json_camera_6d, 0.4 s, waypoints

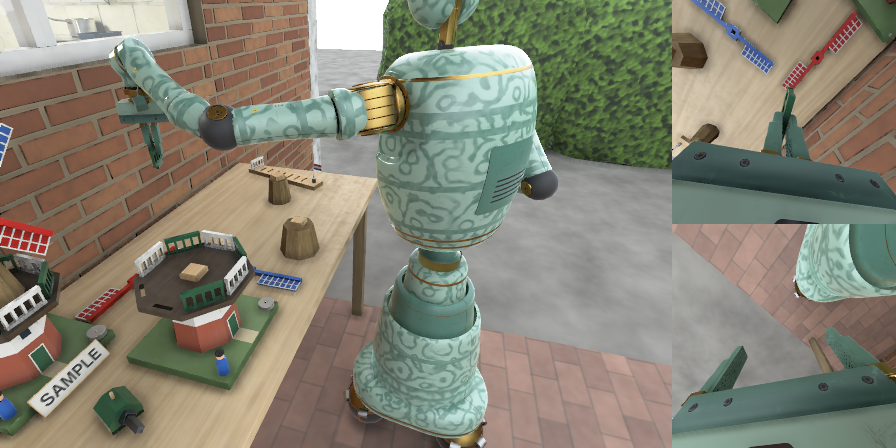R 478 -55 1400, 1 86 50, -78 32 -53, 110. L -455 -189 958, 0 85 53, -99 8 -13, 7. Base. Camera 1402, -1 -86 -51
{"right": {"position": [0.478, -0.055, 1.400], "rotation": [0.620, 0.391, -0.681, -0.785, 0.320, -0.531], "gripper": 0.110}, "left": {"position": [-0.455, -0.189, 0.958], "rotation": [0.152, 0.520, -0.841, -0.988, 0.076, -0.132], "gripper": 0.007}, "base": [0.000, 0.000, 0.000]}

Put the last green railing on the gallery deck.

{"right": {"position": [0.478, -0.055, 1.400], "rotation": [0.620, 0.391, -0.681, -0.785, 0.320, -0.531], "gripper": 0.110}, "left": {"position": [-0.456, -0.189, 0.958], "rotation": [0.152, 0.518, -0.842, -0.988, 0.075, -0.132], "gripper": 0.000}, "base": [-0.031, -0.009, 0.198]}
